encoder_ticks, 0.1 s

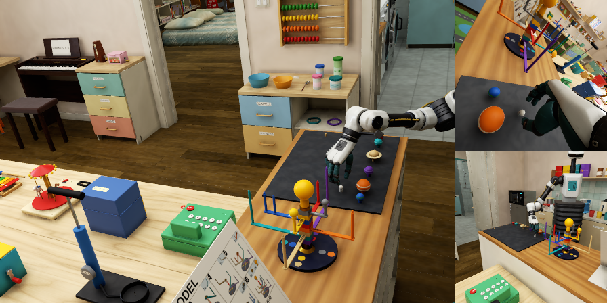R joints 6 34 101 44 -69 -14, 472 -365 65, 0 1 -100, 94 34 1, 34, tips 14 22 124, 24 71 125, 6 71 125, -10 40 66, -21 40 59. Torso joints 442. Base. Camera 1084 793 894, -17 -87 -46, -96 25 -13
2119,2435,3192,2549,1267,1886,34,14,22,124,24,71,125,6,71,125,-10,40,66,-21,40,59,442,0,0,2048

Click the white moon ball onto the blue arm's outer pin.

2121,2432,3187,2548,1270,1882,35,15,22,124,23,71,125,6,71,125,-10,40,65,-21,40,59,443,0,0,2048
